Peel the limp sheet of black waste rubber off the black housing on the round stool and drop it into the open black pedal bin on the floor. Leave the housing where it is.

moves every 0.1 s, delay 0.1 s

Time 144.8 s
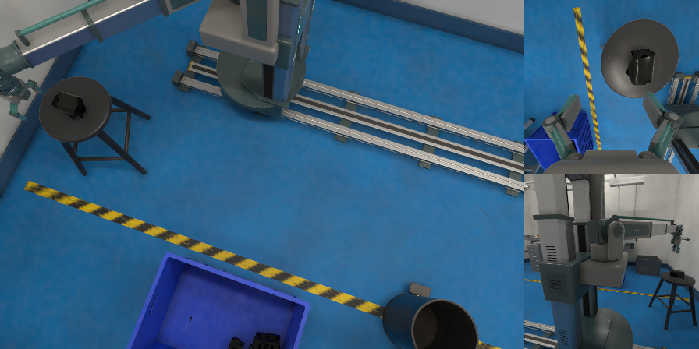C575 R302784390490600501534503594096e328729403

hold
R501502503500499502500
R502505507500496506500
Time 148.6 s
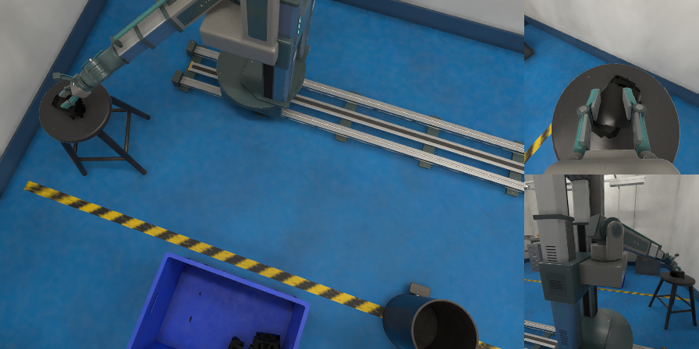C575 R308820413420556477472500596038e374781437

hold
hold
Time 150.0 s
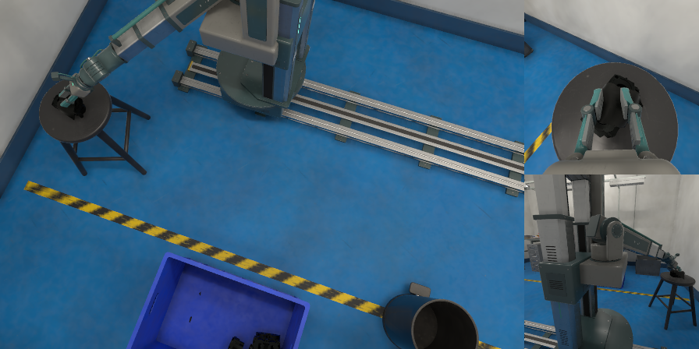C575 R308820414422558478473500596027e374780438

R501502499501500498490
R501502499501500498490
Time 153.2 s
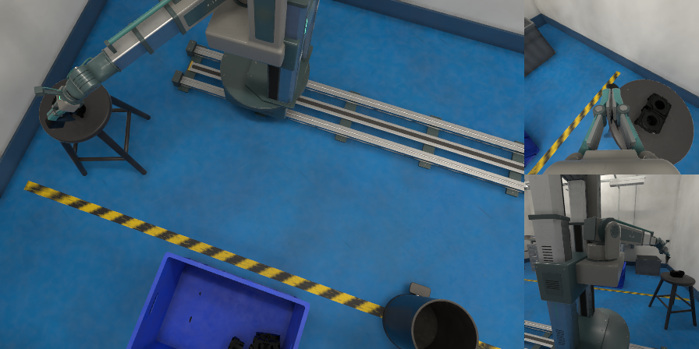C575 R319792383424560473467500594002e380755414

B467501522
B463502524
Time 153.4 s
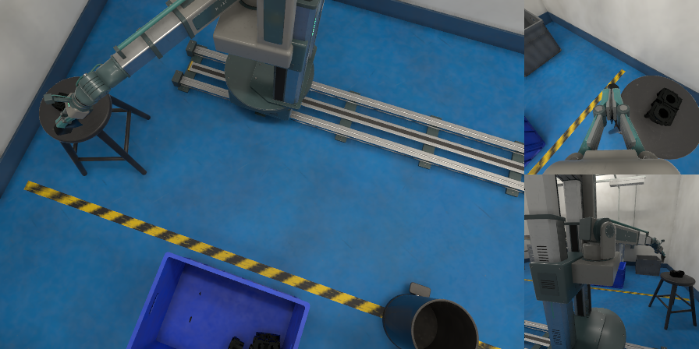C575 R328792375425560471464500593002e387755408

B458503527
B454504530
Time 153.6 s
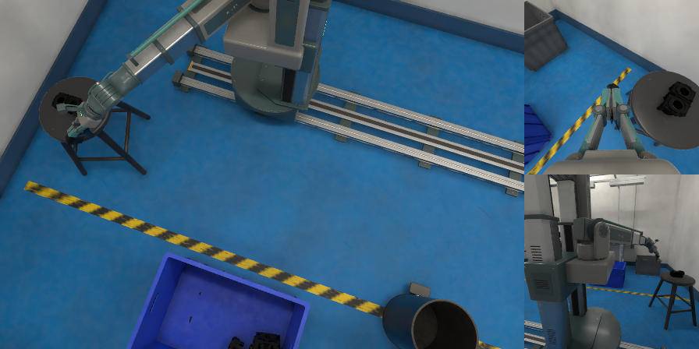C575 R340792366426560468460500592002e398755402

B449505533
B446507536
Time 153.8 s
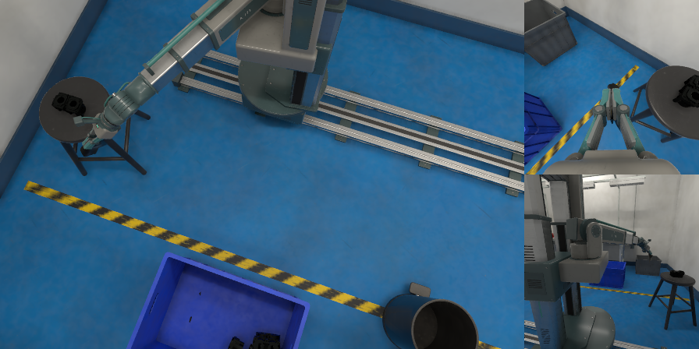C575 R355792354428560465456500590002e411755394

B442509538
B439511539
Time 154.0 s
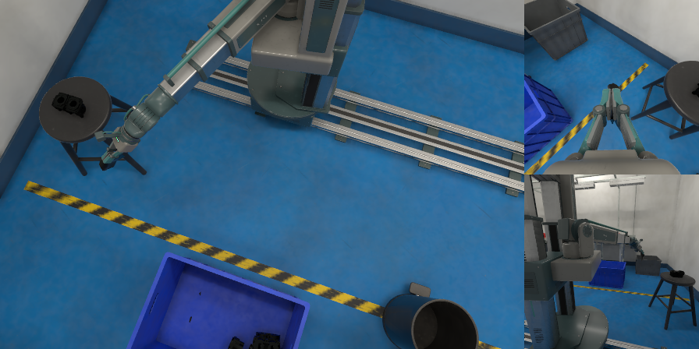C575 R374792341430560461451500587002e427755384

B436514541
B434517543
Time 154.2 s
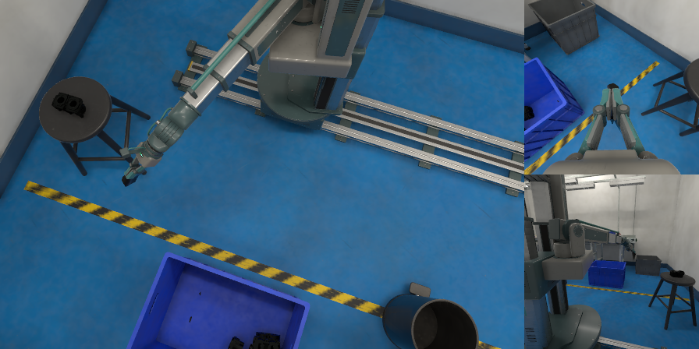C575 R395792328432560457446500584002e445755374

B431519544
B430521545
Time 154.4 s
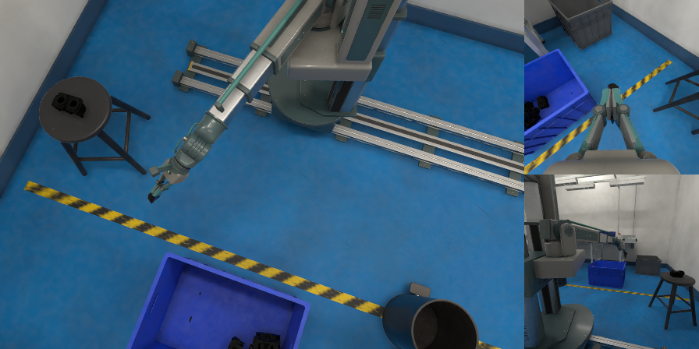C575 R419792313435560453441500581002e465755362

B430524546
B430528546
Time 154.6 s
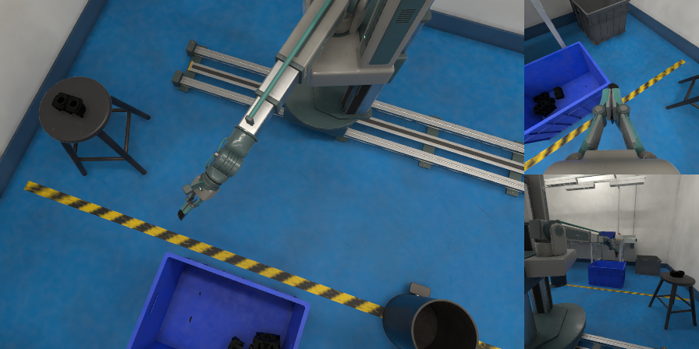C575 R445792299438560449436500577002e487755352

B430530546
B430532547
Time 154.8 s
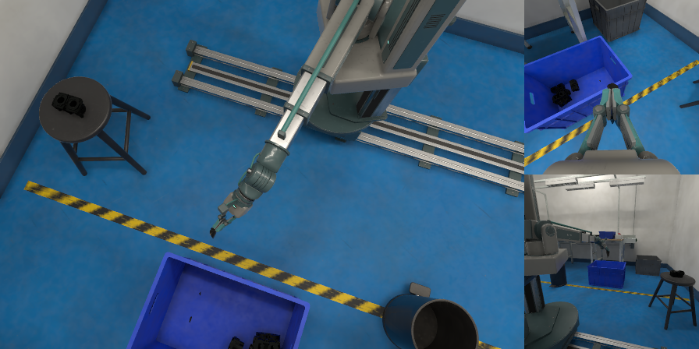C575 R472792284442560445431500572002e510755340

B432535547
B435537546
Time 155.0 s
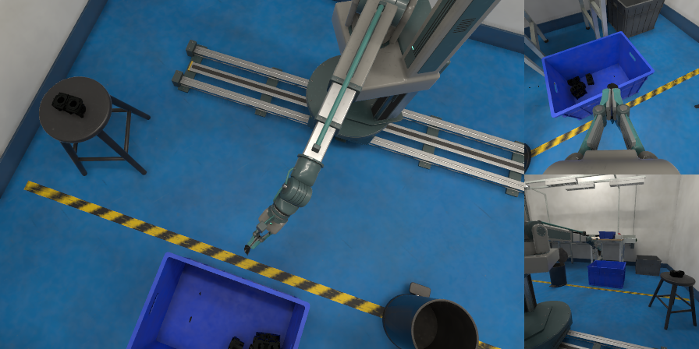C575 R500792271446560441426500567002e535755330

B437538545
B440539544
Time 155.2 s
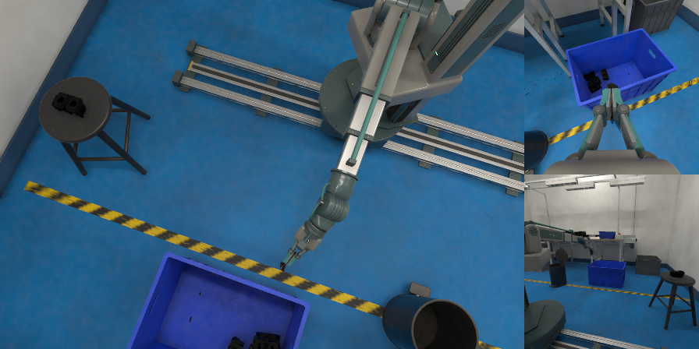C575 R527792259450560437421500562002e559755320

B443540543
B446540542
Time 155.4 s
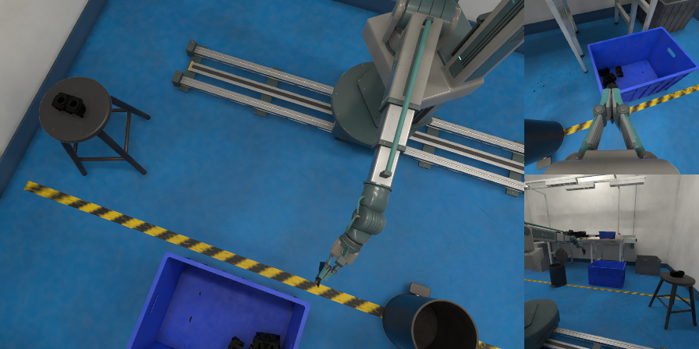C575 R555792248454560434418500557002e582755311

B450540540
B454539538
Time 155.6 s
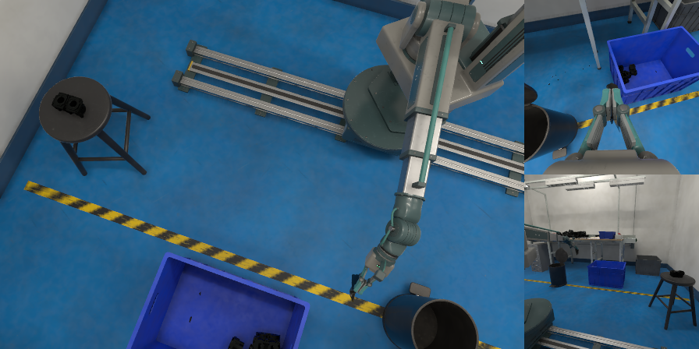C575 R580792238459560431414500551002e604755303

B458537536
B462536534
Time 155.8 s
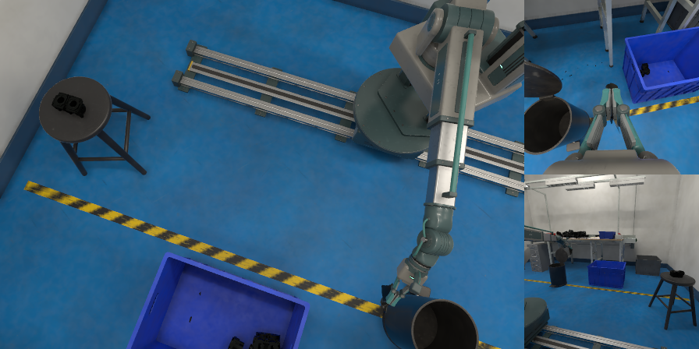C575 R603792230462560429412500547002e624755297

B466535532
B470532529
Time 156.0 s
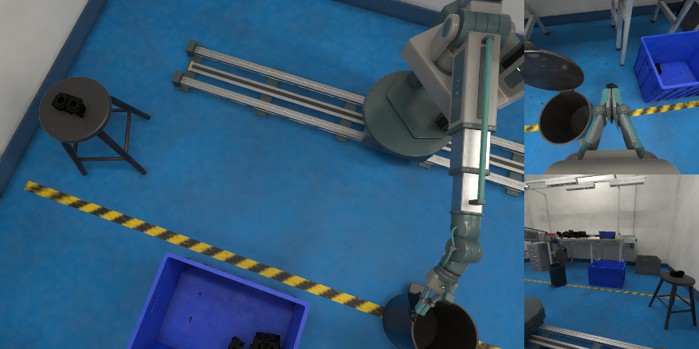C575 R624792224466560427409500542002e642755291

B473529526
B477526523
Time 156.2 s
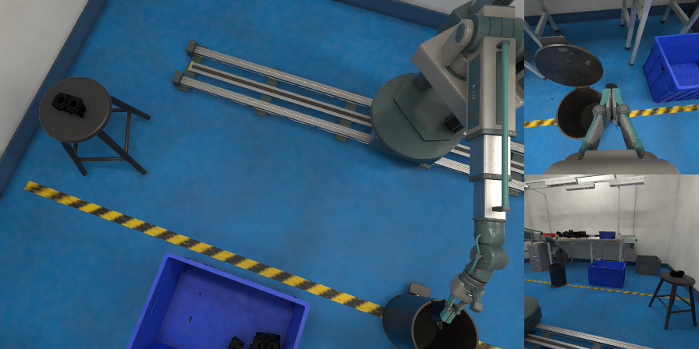C575 R641792219469560426408500538002e658755287

B481523520
B484520517
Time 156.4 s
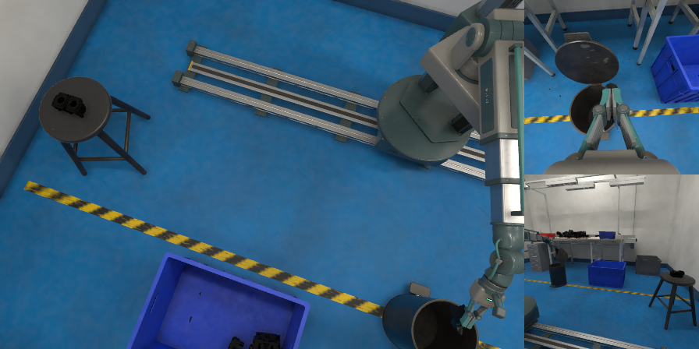C575 R655792216472560425406500535002e670755284

B488516514
B491512511
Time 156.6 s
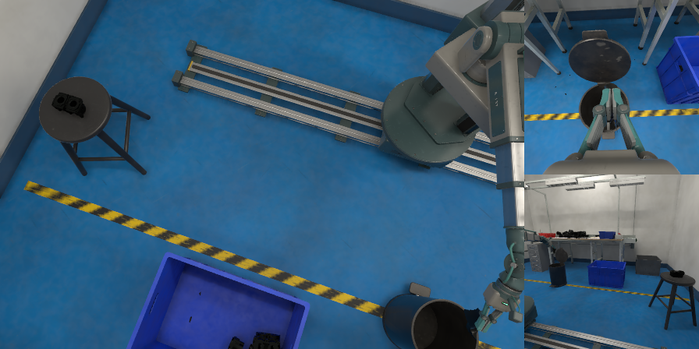C575 R665792213473560424406500533002e679755281

B494508507
B497504503
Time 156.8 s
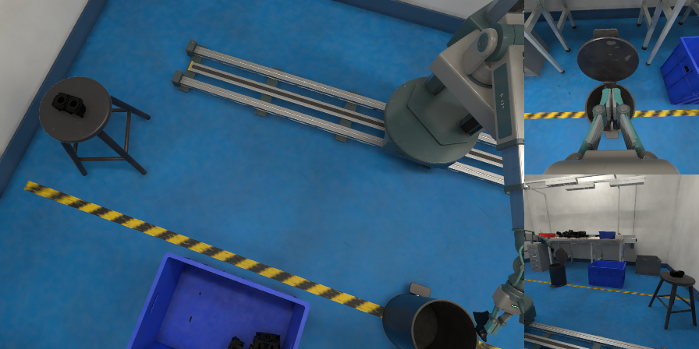C575 R671792212475560424405500531002e685755280

hold
hold
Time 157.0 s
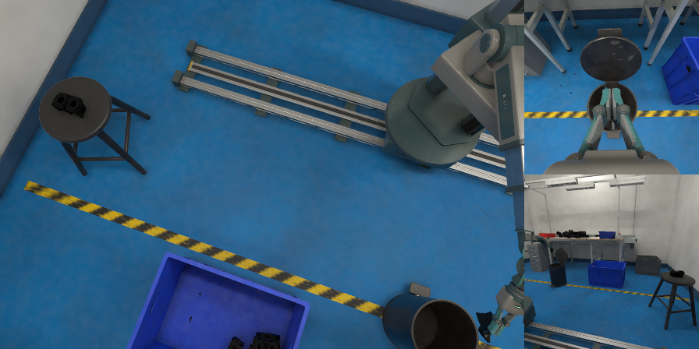C575 R672792211475560424405500531002e687755279

hold
hold
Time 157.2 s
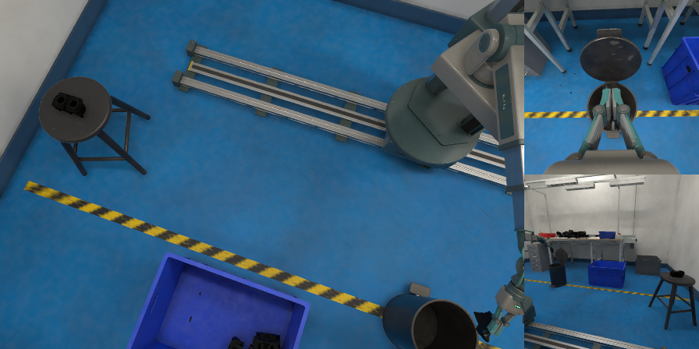C575 R672792211475560424405500531002e686755280

hold
hold
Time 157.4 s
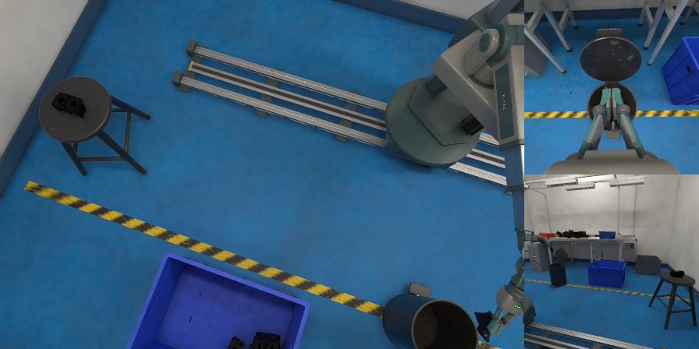C575 R672792212475560424405500531002e686755280

R499512495
R498524490
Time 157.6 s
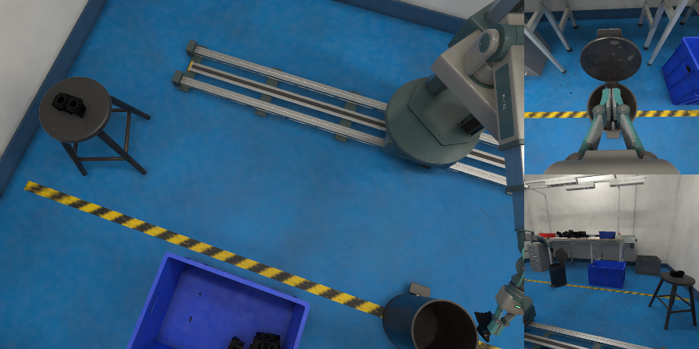C575 R672792211475560424405500531002e686755280

R497541485501500500500
R496550482
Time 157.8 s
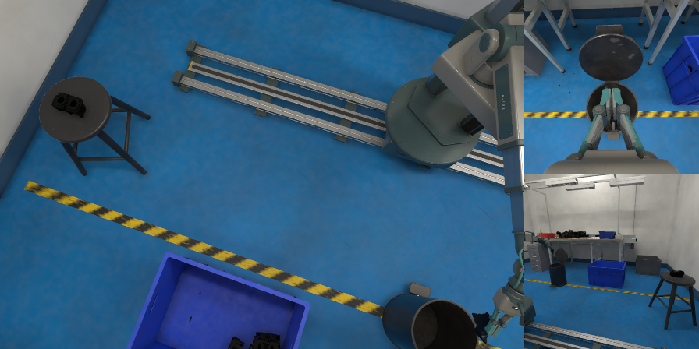C575 R672797210475560424405500531002e686757278

R496559481501500499500
R496564481501500499500
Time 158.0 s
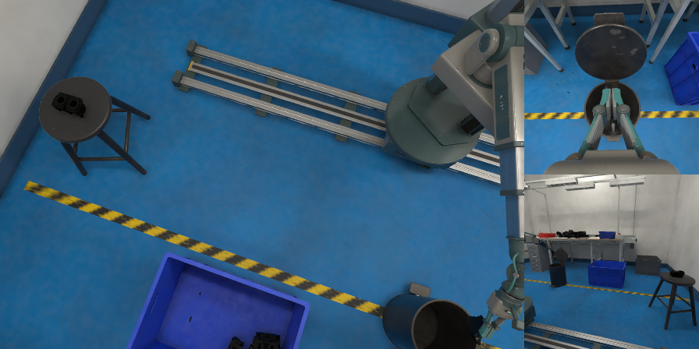C575 R671805207475560424405500531002e686764275

R497567483
R497569485502500500500
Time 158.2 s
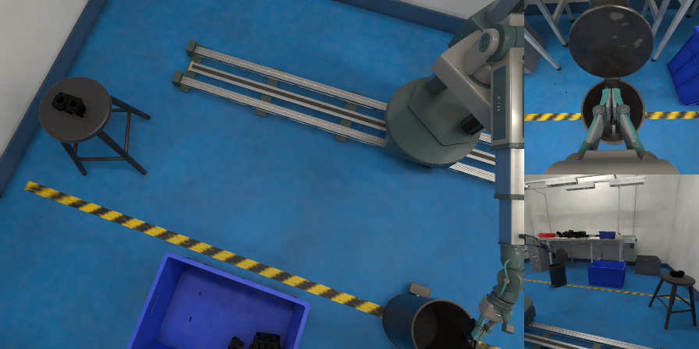C575 R670816203475561425405500531002e685773271

R498569487
R498569490
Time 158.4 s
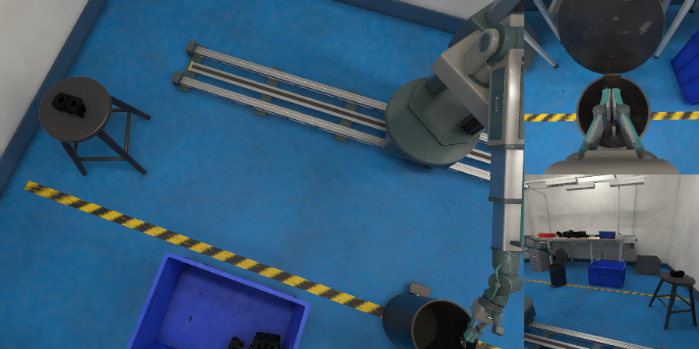C575 R670828201475561425405500531002e684783268

R499564493501500499500
R500557495
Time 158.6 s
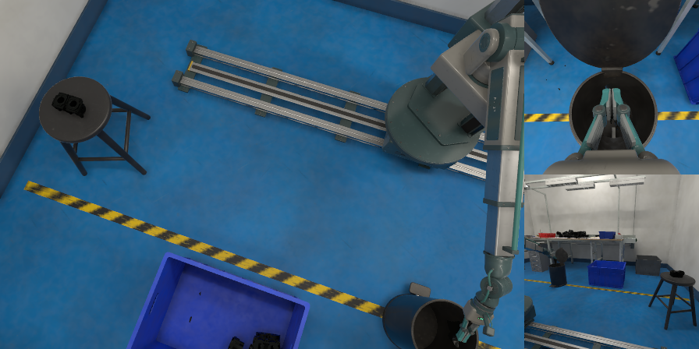C575 R669839199475562425405499531002e684793265

R500546497501500499500
R500536499
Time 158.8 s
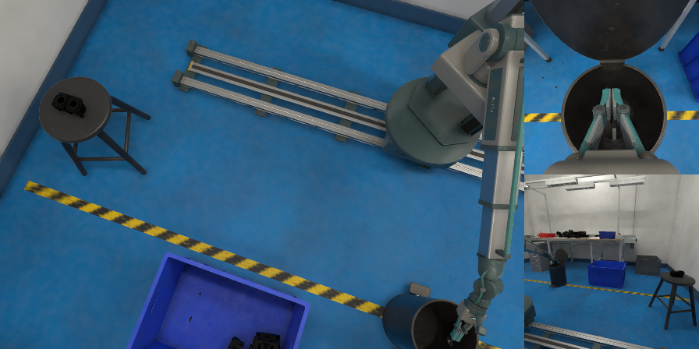C575 R669848198475562426405500531002e684802264

R500522500
hold
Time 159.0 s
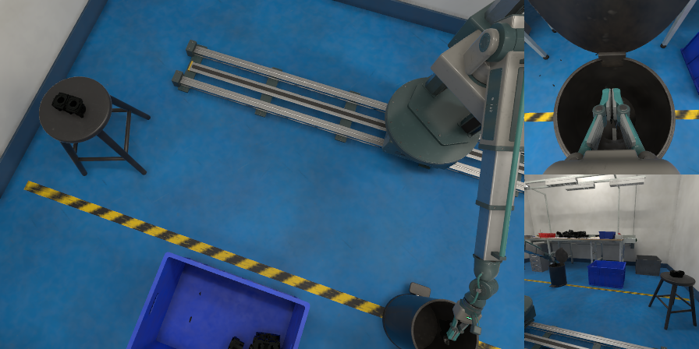C575 R669854198475562426405500532002e684807263

hold
hold
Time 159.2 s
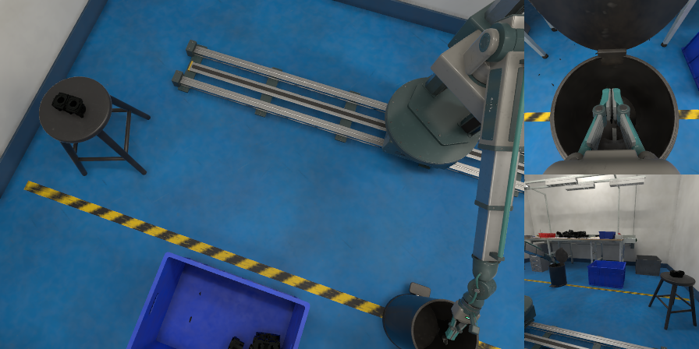C575 R669856198475563426405500532002e684810263

R500500500501500500527
R500499500500500500540
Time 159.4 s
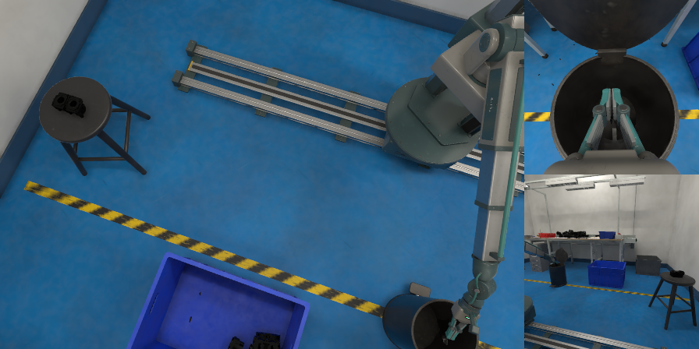C575 R669856198476563426405500532002e684810263

R500498500500500500540
R500496500500500500540
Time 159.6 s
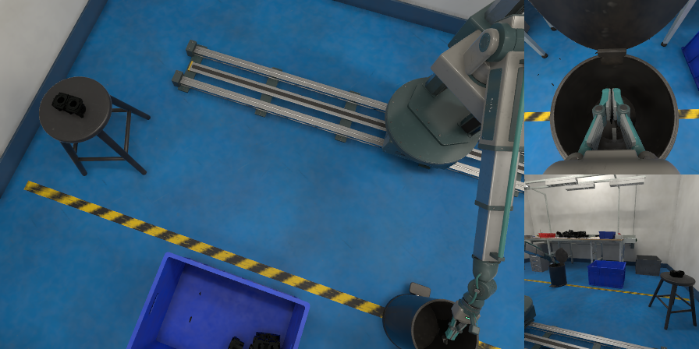C575 R669856198475563426405500532004e684809262

R500494500500500500540
R500490500500500500540
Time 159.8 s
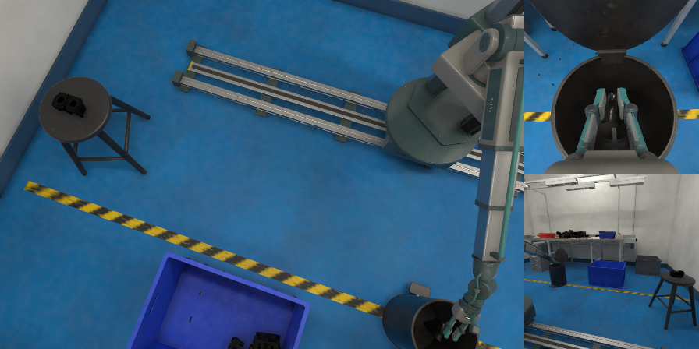C575 R669855198475563426405500532026e684809263

R500482501500500500536
R500472502499500500533
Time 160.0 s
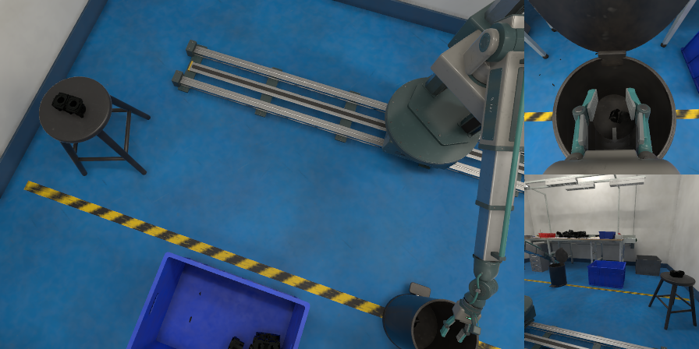C575 R669853198475563426405500532054e684808263

R500460506
R501452511498500501517
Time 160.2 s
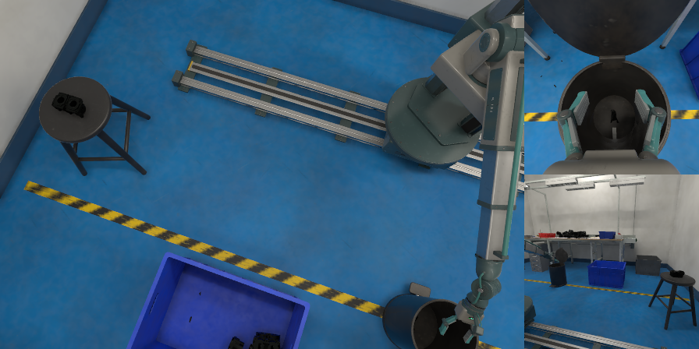C575 R669848198476563426405500532079e684804263

R502448518
R502449525498500501511
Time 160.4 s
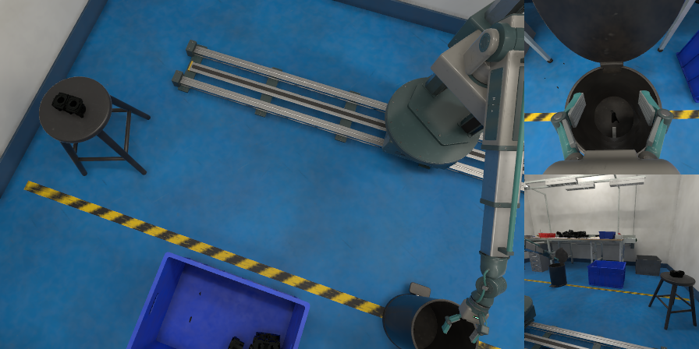C575 R669840200475562425405500532090e684798265

R502454530498500501500
R502461532497500501500
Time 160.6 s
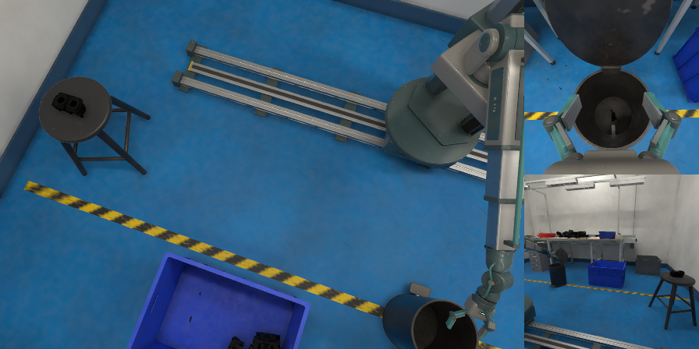C575 R670832205475561425405500532096e684790269

R503470530
R502478525
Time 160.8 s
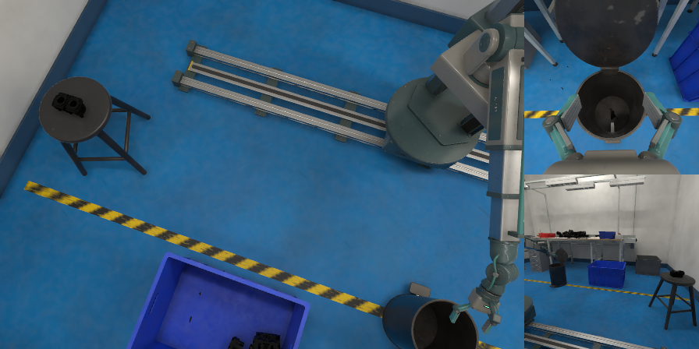C575 R670825210475560424405500532096e685785275

R502487516
hold
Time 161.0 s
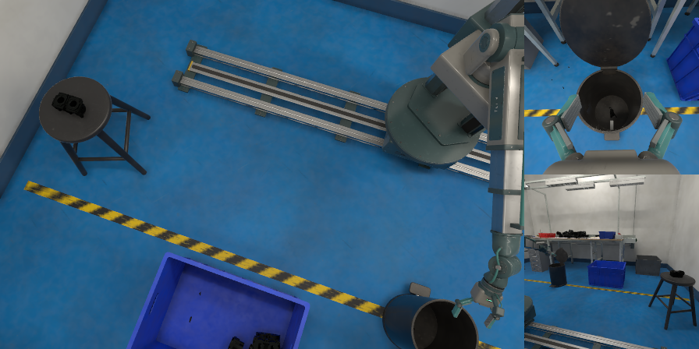C575 R671822214475559423405500532096e685781281

hold
hold
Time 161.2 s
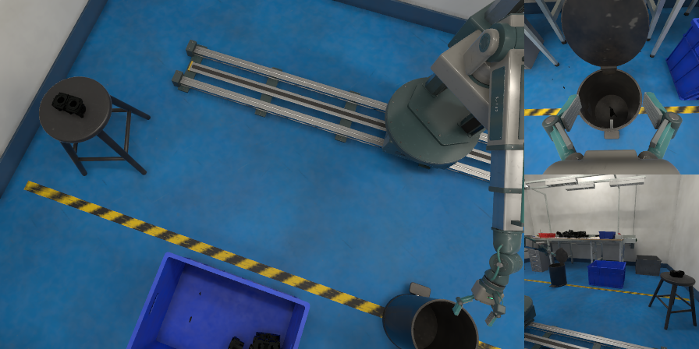C575 R671821215475559423405500532096e686780283

hold
hold
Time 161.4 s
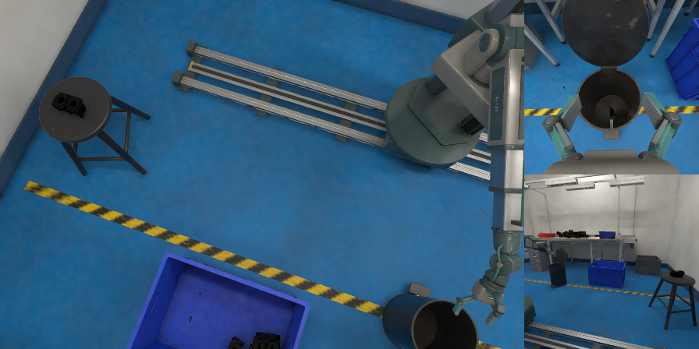C575 R671821215474559423405500532096e686780283

hold
hold
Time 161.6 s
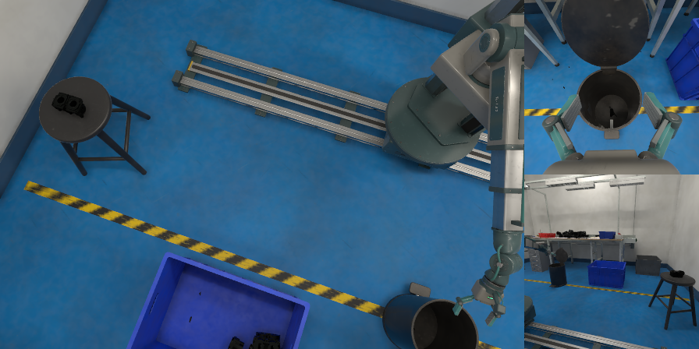C575 R671821215474559423405500532096e686780283

hold
hold
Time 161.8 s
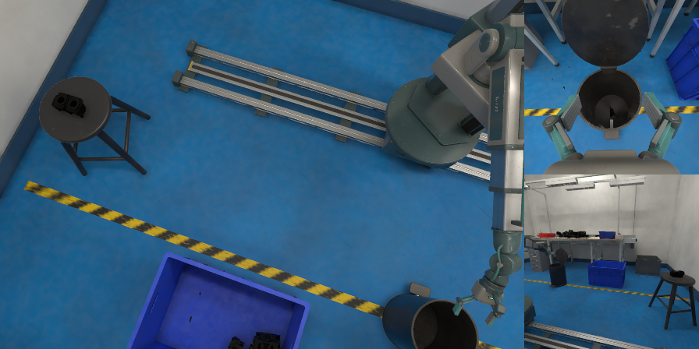C575 R671821215474559423405500532096e686780283

done
